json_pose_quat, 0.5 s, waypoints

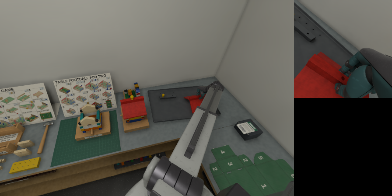R 407 -685 105, 0 1 -100, 90 -43 0, 15, tips 15 32 122, 24 62 123, 7 62 123, -8 28 65, -17 30 57. Base. Head -36 46. Camera 18 122 912, 56 -40 -72, -58 -81 0
{"arm": {"position": [0.407, -0.685, 0.105], "rotation": [0.002, -0.846, -0.534, -0.002], "gripper": 0.015, "thumb": [0.015, 0.032, 0.122], "index": [0.024, 0.062, 0.123], "middle": [0.007, 0.062, 0.123], "ring": [-0.008, 0.028, 0.065], "little": [-0.017, 0.030, 0.057]}, "base": [0.000, 0.000, 0.000], "head": [-0.622, 0.808]}

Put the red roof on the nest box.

{"arm": {"position": [0.437, -0.683, 0.200], "gripper": 0.000, "thumb": [0.017, 0.050, 0.115], "index": [0.022, 0.053, 0.121], "middle": [0.006, 0.054, 0.119], "ring": [-0.008, 0.029, 0.064], "little": [-0.017, 0.031, 0.057]}, "head": [-0.620, 0.809]}
